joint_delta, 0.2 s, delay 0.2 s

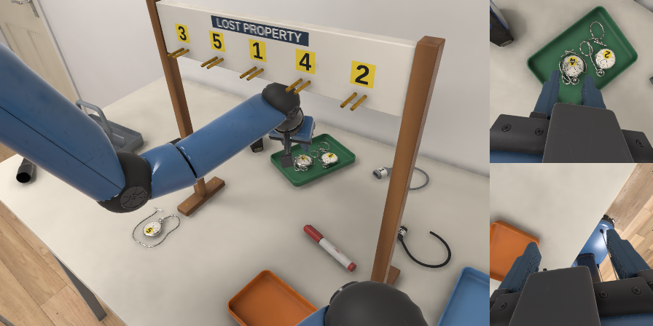R joints -29 24 85 0 -109 29, 515 27 130, 0 0 -100, 0 -100 0, 94. L joints 38 17 82 -19 -72 36, 479 622 92, 16 52 -84, 96 -29 0, 33. Torso joints 788. Base. Camera 455 -112 638, -12 77 -63, 99 7 -10

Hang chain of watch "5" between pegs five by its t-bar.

R501500499500501499500 L499500499499500501500 B464432520
